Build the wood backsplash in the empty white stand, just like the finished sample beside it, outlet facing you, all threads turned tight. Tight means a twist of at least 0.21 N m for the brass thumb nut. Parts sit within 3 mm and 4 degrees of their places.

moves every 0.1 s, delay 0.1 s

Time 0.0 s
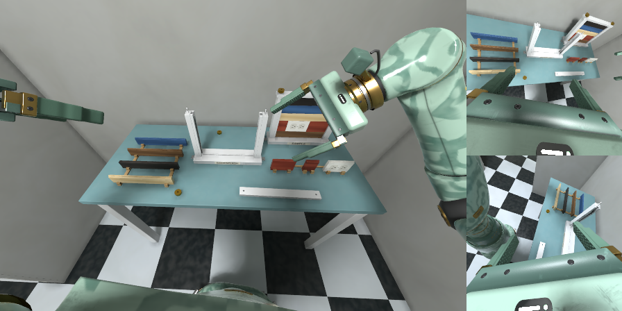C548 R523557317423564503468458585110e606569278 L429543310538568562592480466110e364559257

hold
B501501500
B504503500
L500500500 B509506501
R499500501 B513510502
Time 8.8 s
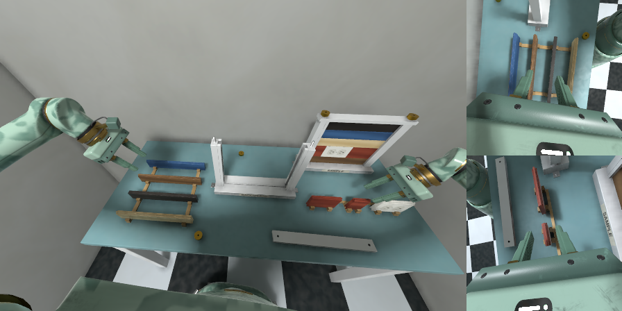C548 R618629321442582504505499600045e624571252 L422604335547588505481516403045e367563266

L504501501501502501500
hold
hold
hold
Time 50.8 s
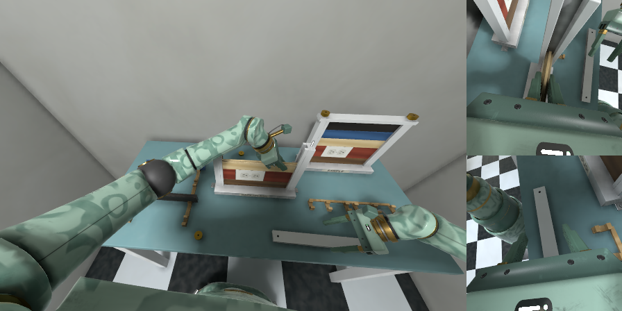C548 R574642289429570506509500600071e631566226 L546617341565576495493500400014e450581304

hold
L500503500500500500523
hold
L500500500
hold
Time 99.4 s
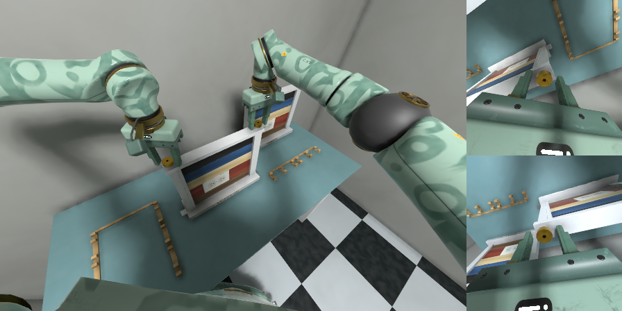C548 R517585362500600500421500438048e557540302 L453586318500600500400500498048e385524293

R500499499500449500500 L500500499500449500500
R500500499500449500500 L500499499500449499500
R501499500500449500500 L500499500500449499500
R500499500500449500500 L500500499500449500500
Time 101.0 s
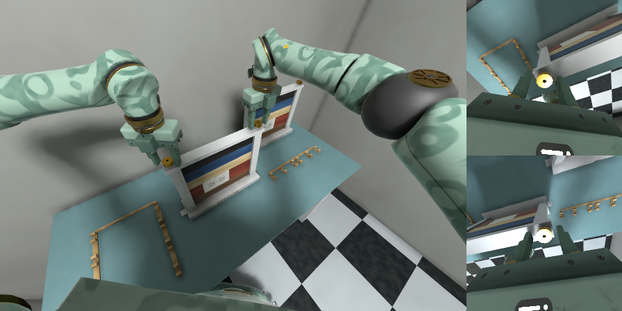C548 R517585362500600500572500569048e558531301 L453585318500600500599500512048e384536295

R500500500500448500500 L500499500500449500500
R500500500500448500500 L501500499500449500500
R501499500500449500500 L501500499500449500500
R500499499500449500500 L500500499500449500500
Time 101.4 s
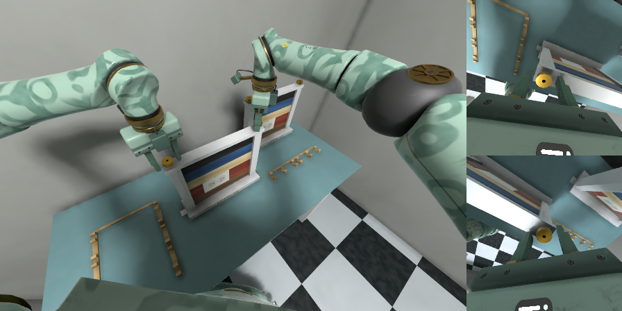C548 R517585362500600500501500600048e557530301 L453585318500600500562500579048e385540295

R500499499500450500500 L500500499500449500500
R500499499500449501500 L500499499500449500500
R500500499500449501500 L500499500500449500500
R500500500500452500492 L500500500500452500492
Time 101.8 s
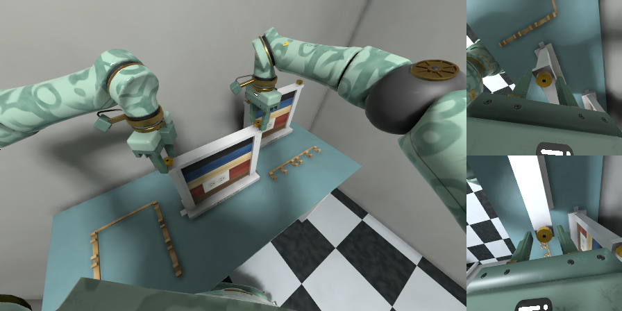C548 R517585362499600500431499572048e557529301 L453585318500600500488500599048e385544296

R500499500500468500500 L500500499500468500500
R500499499500485500492 L500500499500485500492
hold
R500499499500499500492 L500499499500499500492
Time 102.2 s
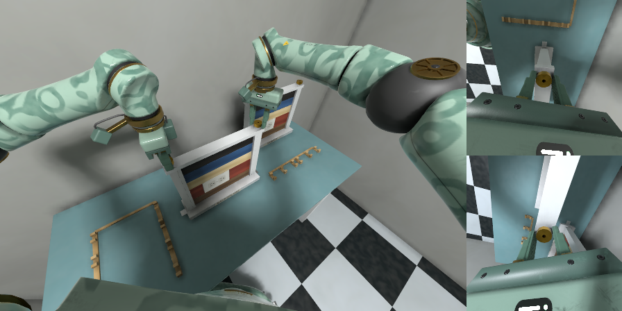C548 R517585362499600500412499547033e557528301 L453585318500600500458500591032e386546296

hold
R500499500500500500492 L500499500500500500492
hold
hold
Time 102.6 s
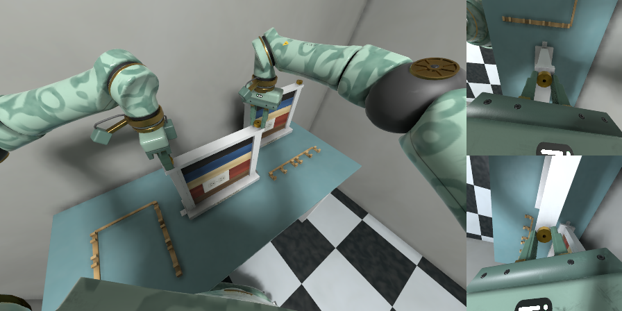C548 R517585362500600500412500547027e557528301 L453585318500600500458500591027e386546296

R500499500500522500500e500504501 L500499500500523500500
R500500500500544500500 L500499500500545500500
R500499500500552500500 L500499500500551500500
R500499500500552500500 L500499500500551500500
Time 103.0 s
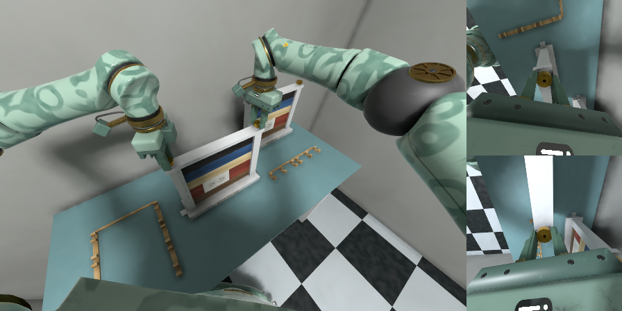C548 R517585362500600500447500585027e557530301 L453585318500600500510500600027e385543296

R500499500500552500500 L500499500500551500500
R500499500500551500500 L500499500500551500500
R500500499500551500500 L500499500500552500500
R500500499500552500500 L500499500500552500500
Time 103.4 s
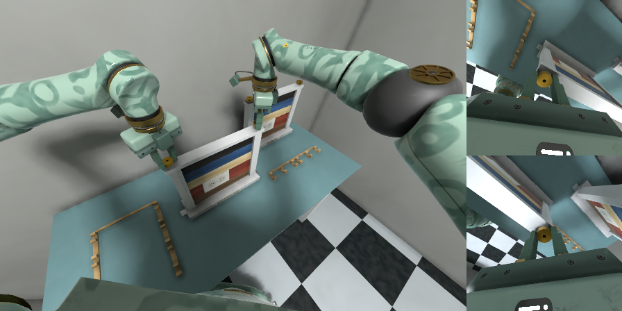C548 R517585362499600501523500597027e558531301 L453586318501600500577500563027e385539295

R500499499499552500500 L500499500500552500500
R500499499499551500500 L500499500500551500500
R500499499500552500500 L500499501501552500500
R500499499500552500500e501506501 L500499501501552500500
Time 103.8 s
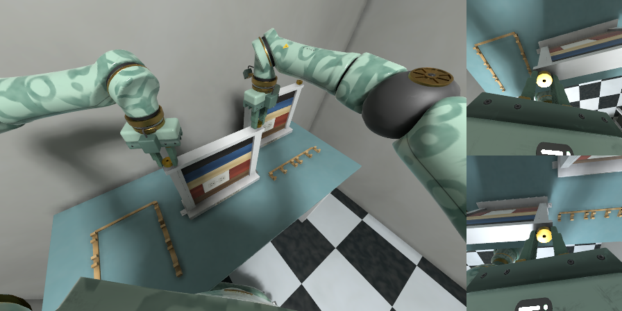C548 R517585362500600501585500552027e558532301 L453586317500600499599499489027e384536295

R500499499499552500500 L500499501501552500500
R500499499499551500500 L500499501501551500500
R500499499500552500500 L500499501501552500500
R500499499500552500500 L500499501501551500500
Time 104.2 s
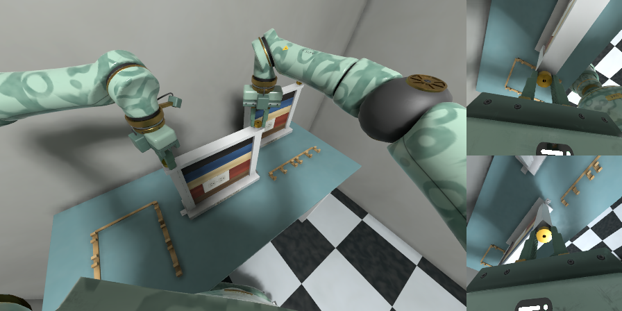C548 R517585362500600501597500475027e558534302 L453586317500600499562499422027e384532294

R500499499499552500500 L500499501501551500500
R500499499500551500500 L500499501501552500500e501490499
R500499499500551500500 L500499501501552500500
R500499499500551500500 L500499501501551500500
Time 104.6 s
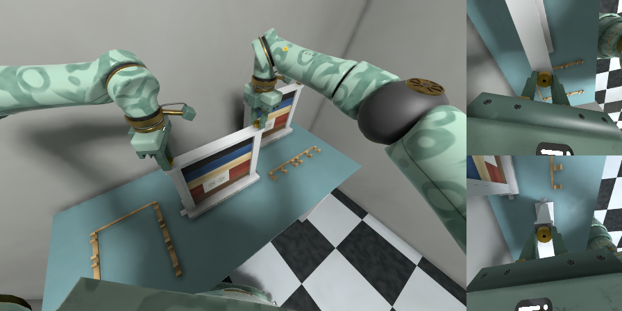C548 R517585362500600500550500414027e558535302 L453585317500600499488499401027e384528294

R500499499500551500500 L500499501501551500500
R500499500500551500500 L500499501501551500500
R500499500500552500500 L500499501501552500500
R500500500500552500500 L500499501500553500500
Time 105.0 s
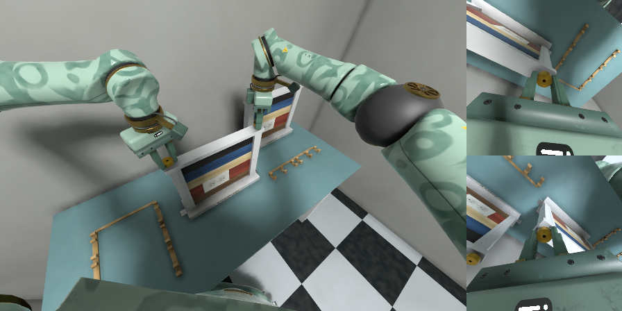C548 R517585362500600500474500403027e558537302 L453585317500600499421500439027e385526293

R500499500500552500500 L500499501500552500500
R500499500500552500500 L500499501501551500500
R500499500500552500500e498508500 L500499501501552500500
R500499500500548500500 L500499501500548500500
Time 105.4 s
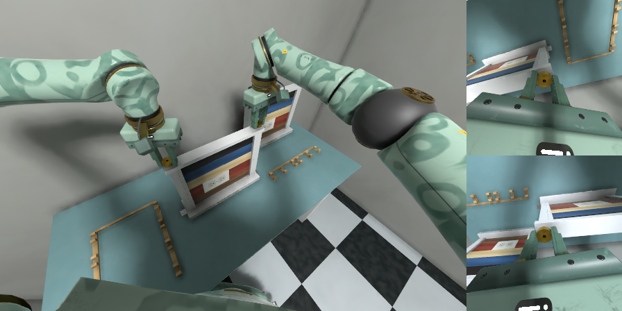C548 R517585362500600500413500450027e557539302 L453586317500600500401500514027e385523293

R500499500500530500500 L500499501500530500500
hold
hold
R500499500500500500500
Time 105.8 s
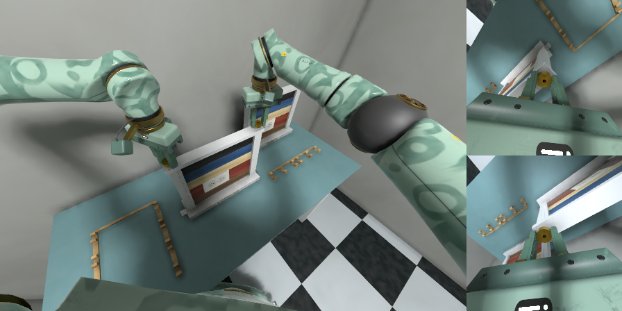C548 R517585362500600500403500475027e557540302 L453586317500600499408500539027e385523293

hold
R500499500500496500521 L500499501500496500521
R500499500500478500500 L500499501500478500500
R500499500500459500500 L500499500500459500500
R500499500500450500500 L500499499500450500500
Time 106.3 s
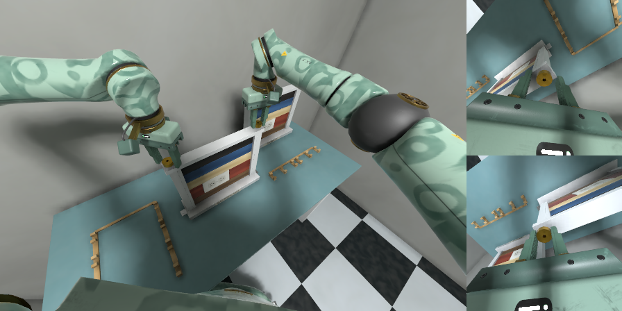C548 R517585362500600500416500446027e557539302 L453586318500600500400500508048e385524293

R500499500500448500500 L500500499500448500500
R500500500500449500500 L500500500500449499500
R500500500500448500500 L500500500500449499500e500503500
R500499499500449500500 L500500499500449500500
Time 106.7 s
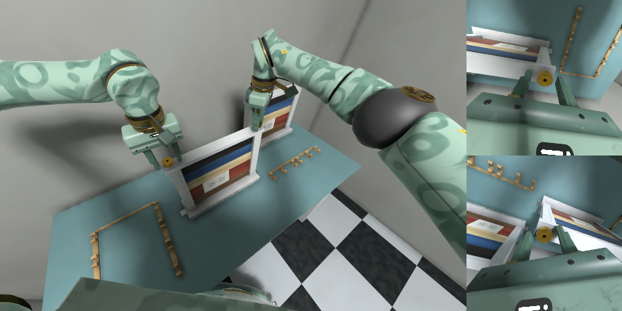C548 R517585362500600500480500402048e558537302 L453586318501600499424500435048e385526293

R501499499500449500500 L500499499500449500500
R501499499500449500500 L500499499500449500500
R500499500500449500500 L500500499500449500500
R500499500500449500500 L500500499500449500500
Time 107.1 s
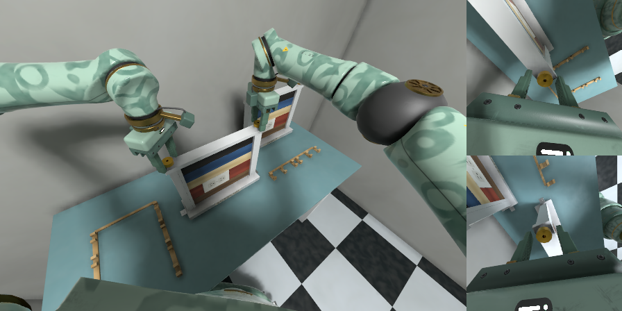C548 R517585362500600500555500417048e558535302 L453585318500600500493500400048e384529294

R500500499500449501500 L500500499500449500500
R500499499500449501500 L500499500500449500500
R500499499500449500500 L500500500500449500500
R499499500500449500500 L500500499500449500500
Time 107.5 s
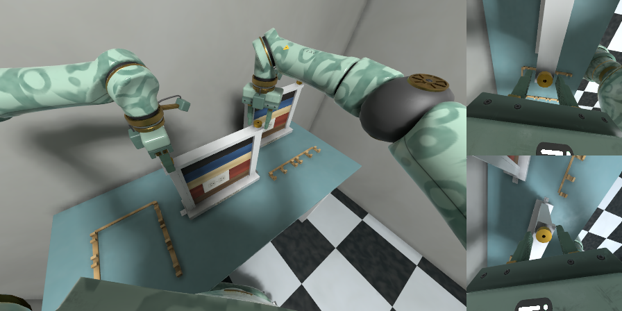C548 R517585362500600500598500480048e558533301 L453585318500600499565499424048e384532294

R500500500500449500500 L500500499500449500500
R500499499500449500500 L500499499500449500500
R500499499500449500500 L500499499500449500500
R500499500500449501500 L500500499500449500500
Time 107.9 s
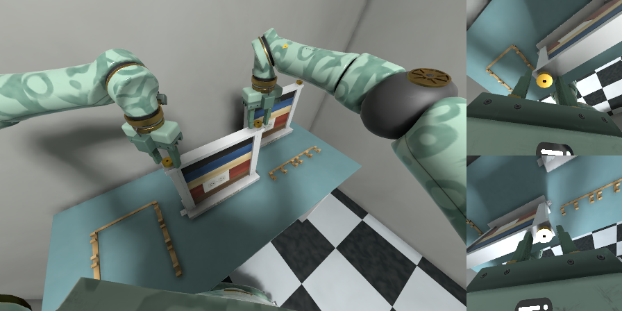C548 R517585362500600500583500555048e557531301 L453585318501600500600499493048e384535294

R500500500500449501500e502502499 L500500499500449500500
R501500499501449500500 L500500500500449500500
R500500499500449500500 L501500500500449500500
R500499499500449500500 L500500499500449500500
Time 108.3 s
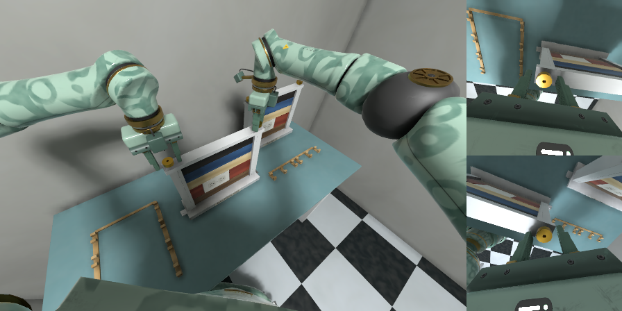C548 R517585362500600500520500598048e557531301 L453586318501600500576499565048e384539295

R500499499500449500500 L500499499500449500500
R500499500500449500500 L500499499500449500500e501506501
R500499500500449500500 L500500499499449500500
R500499499500448500500 L500500499499449500500
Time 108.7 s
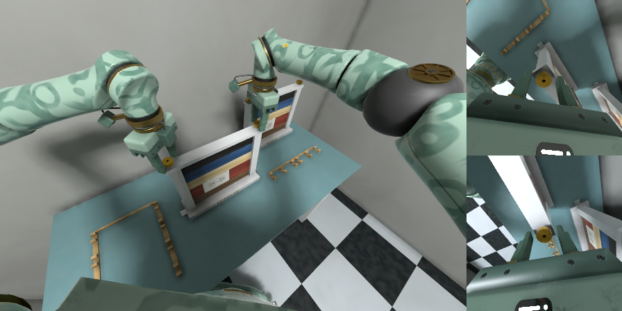C548 R517585362500600500445500584048e557530301 L453586318501600500508500600048e385543295

R500499499500452500492 L500500500500452500492
R500500499500468500500 L500500500500468500500
R500500500500485500492 L500499499500485500500
R500499500500495500492 L500499499500495500492
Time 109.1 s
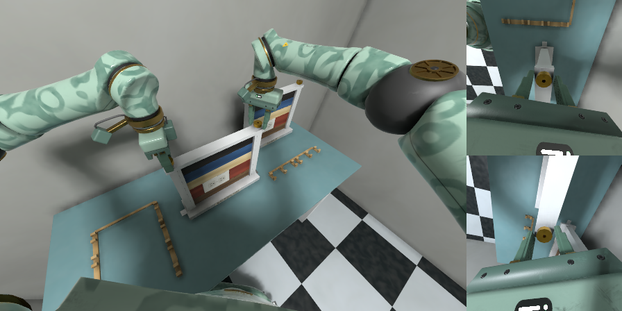C548 R517585362500600500412500547036e557529301 L453586318501600500458500591040e385546296

R500499499500499500492
R500500499500500500492 L500500499500500500492
R500500499500501500492
L500500500500500500492
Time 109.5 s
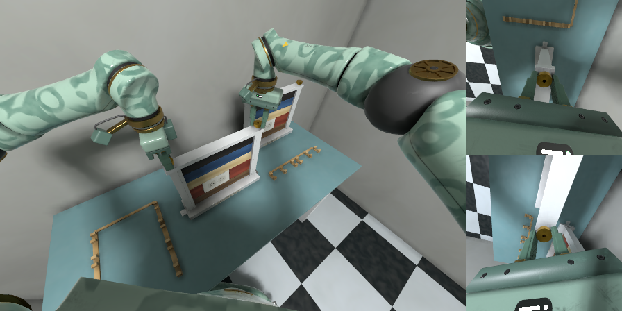C548 R517585362500600501411500546029e557529301 L453586318501600500457501590028e385546296

hold
hold
R500500499499522500500 L500500500500522500500
R500500499499544500500 L500500500500545500500
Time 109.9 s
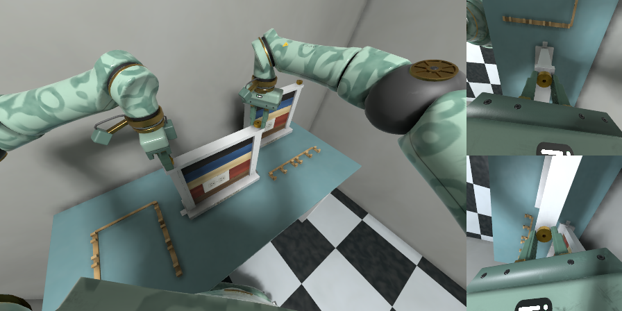C548 R517585362500600500419500558028e557529301 L453586318501600500470501596027e385545296

R500500500500550500500 L500500500500551500500
R500500500500551500500 L500499500501551500500
R500500500500552500500 L500499500501552500500
R500500500500551500500 L500499500500552500500
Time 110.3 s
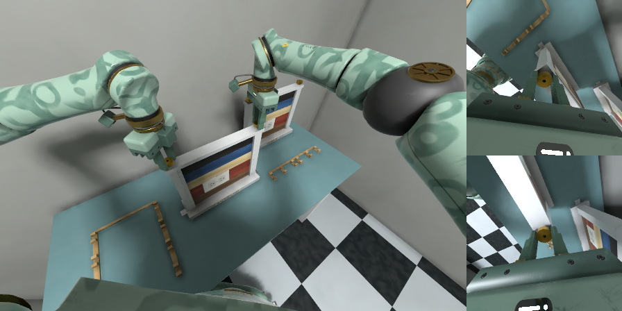C548 R517585362500600500483500599027e557530301 L453586318501600499547500588027e385541295

R500500499500551500500e502505501 L500499500501552500500
R500500499500552500500 L500499500501551500500
R500500499500552500500 L500499500501551500500
R500500499500551500500 L500499500501552500500
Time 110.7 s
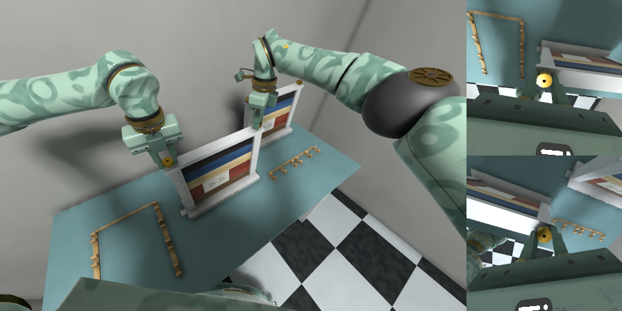C548 R517585362499600500558500581027e558532301 L453586318500600499596500528027e384537295

R500500499500551500500 L500499500501552500500
R500500499500551500500 L500499500501551500500
R500500499500552500500 L500499500501551500500
R500500499499552500500 L500499500501552500500
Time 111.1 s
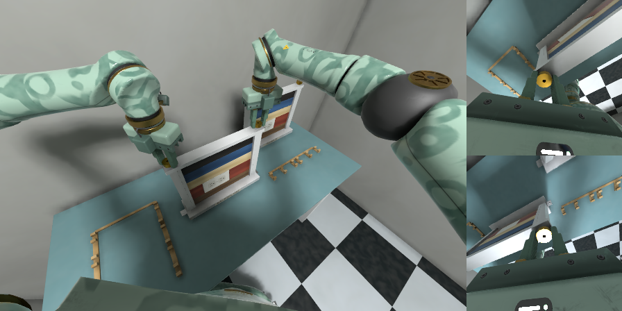C548 R517585362500600501599500516027e558532301 L453586317500600499588500452027e384534295

R500500499499551500500 L500499500500552500500
R500500499500551500500 L500499500500551500500
R500500499500551500500e500508502 L500499500500551500500
R500500499500552500500 L500499500500552500500
